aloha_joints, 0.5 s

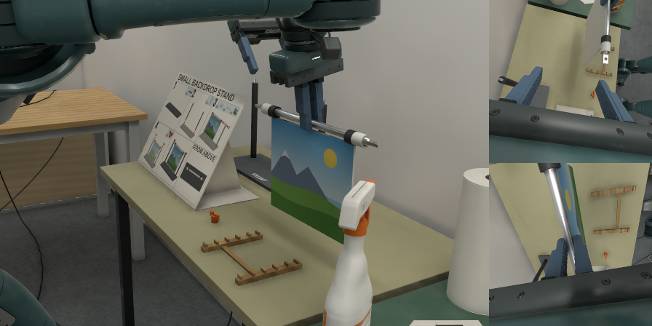R joints 94 26 -94 91 -95 83 -28, 517 -78 245, 17 2 -99, -98 -7 -17, 12. L joints 79 35 -65 66 -71 83 -62, 580 142 300, 0 -64 -76, -100 1 -1, 80. Torso joints 349. Base. Camera -23 -804 465, 47 82 -31, 87 -49 2
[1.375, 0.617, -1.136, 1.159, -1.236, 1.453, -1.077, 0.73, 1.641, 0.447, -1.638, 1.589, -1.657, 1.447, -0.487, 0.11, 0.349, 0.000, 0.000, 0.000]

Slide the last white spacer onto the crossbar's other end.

[1.373, 0.620, -1.135, 1.166, -1.235, 1.449, -1.074, 0.73, 1.654, 0.420, -1.628, 1.508, -1.654, 1.458, -0.482, 0.00, 0.349, 0.000, 0.000, 0.000]
